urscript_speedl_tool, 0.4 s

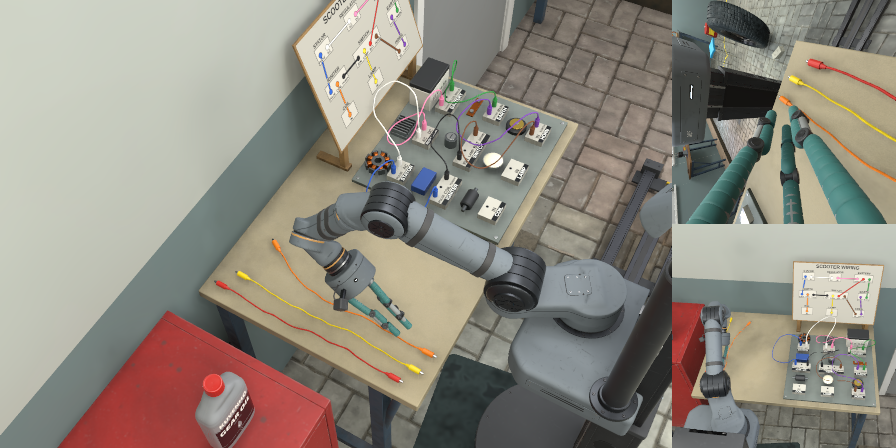R 43 1592 840, 64 66 -40, -73 34 -60, 24. Base. Camera 1653, -5 82 57, 100 6 0

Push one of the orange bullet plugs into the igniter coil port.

speedl(in_tool([-0.018, 0.017, 0.071, 0.02, 0.05, 0.09]), a=5)
rq_move(207)
set_base([0.000, 0.000, 0.000])
